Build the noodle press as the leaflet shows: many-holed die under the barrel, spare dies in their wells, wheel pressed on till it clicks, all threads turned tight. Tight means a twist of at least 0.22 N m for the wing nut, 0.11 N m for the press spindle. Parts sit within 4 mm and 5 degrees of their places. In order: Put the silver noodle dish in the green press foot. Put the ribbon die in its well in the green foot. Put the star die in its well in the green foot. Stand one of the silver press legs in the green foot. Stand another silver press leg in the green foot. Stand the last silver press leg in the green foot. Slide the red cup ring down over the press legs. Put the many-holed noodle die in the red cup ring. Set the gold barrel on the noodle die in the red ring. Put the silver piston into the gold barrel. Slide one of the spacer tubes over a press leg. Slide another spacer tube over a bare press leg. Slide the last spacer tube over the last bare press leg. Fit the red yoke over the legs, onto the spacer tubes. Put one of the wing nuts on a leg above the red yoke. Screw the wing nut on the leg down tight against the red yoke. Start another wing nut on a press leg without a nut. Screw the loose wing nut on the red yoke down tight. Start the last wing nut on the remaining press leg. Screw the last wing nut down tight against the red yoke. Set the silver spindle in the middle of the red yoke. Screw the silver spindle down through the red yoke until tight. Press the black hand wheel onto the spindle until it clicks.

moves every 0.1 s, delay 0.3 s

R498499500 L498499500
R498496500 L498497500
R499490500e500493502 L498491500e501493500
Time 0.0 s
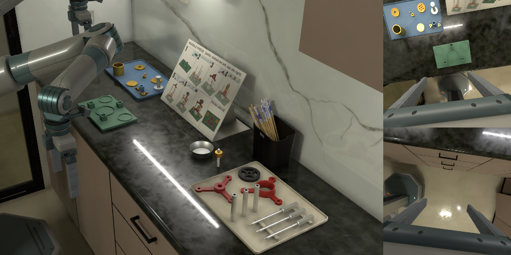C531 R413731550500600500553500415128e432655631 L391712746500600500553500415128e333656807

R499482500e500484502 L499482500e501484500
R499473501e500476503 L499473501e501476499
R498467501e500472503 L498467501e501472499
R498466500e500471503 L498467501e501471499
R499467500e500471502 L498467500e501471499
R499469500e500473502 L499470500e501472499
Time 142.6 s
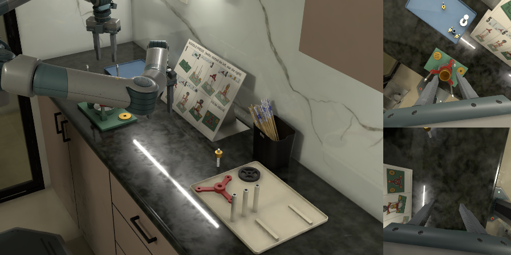C531 R471754688500600500414500449079e461687604 L415723750501600502597499474057e344655797

L548528552505507498500
L547531552505506497500
L546534551505506497500
L546536550506506497500
L545539549506506497500
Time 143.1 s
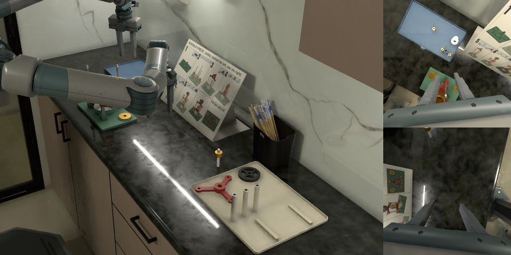C531 R471754689500600500414500449079e461687604 L435729771503600507594499466046e352660793

L544541547506506498500
L538541542505506498500
L531540535504505498500
L520535524504503498500
L511527514503502498500
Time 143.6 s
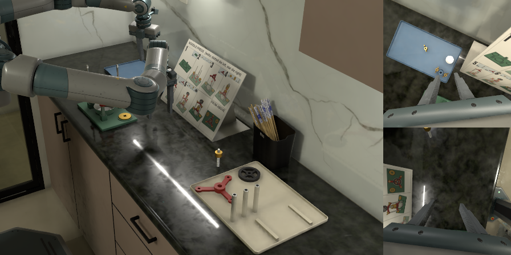C531 R471754689500600500414500449079e461687604 L454744791506599512591500458046e364669784

L504519506
L500512502
L499507500
L499504500
hold
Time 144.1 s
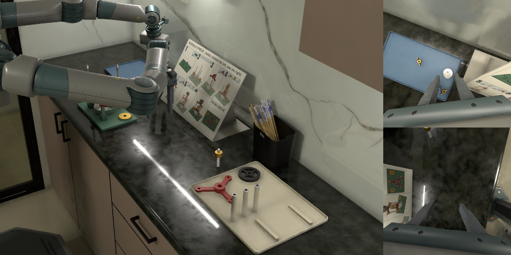C531 R471754688500600500414500449079e461687604 L463757800508599515589500454046e374678773

hold
hold
hold
hold
L497498499
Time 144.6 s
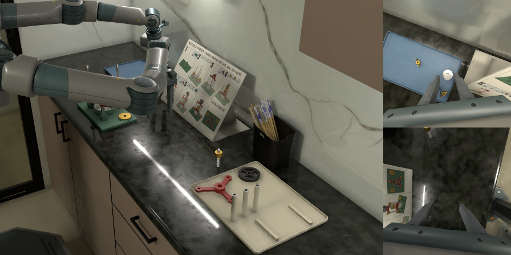C531 R471754688500600500414500449079e461687604 L463759801508598516588500453046e374679772

L496498499
hold
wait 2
L498505499500500500493
L498512499500500500490
L498521498
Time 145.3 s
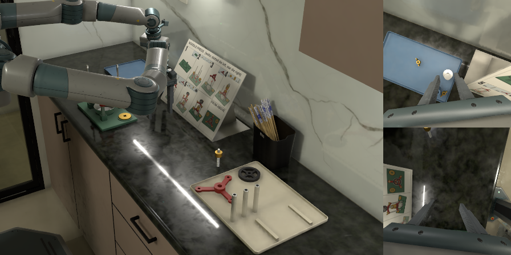C531 R471754688500600500414500449079e461687604 L463759801508598516589500453046e374679773

L498526499
L498523499
L497517499
L497508499
L497504499
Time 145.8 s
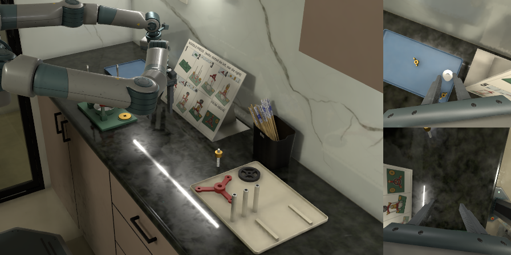C531 R471754688500600500414500449079e461687604 L463765800508598515588500453036e375682771

L498501499
hold
hold
L497499499500500500465
hold
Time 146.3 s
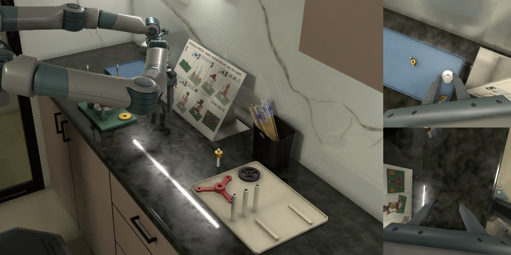C531 R471754688500600500414500449079e461687604 L463769801508598516589500453036e376685769

hold
hold
hold
hold
L497492499
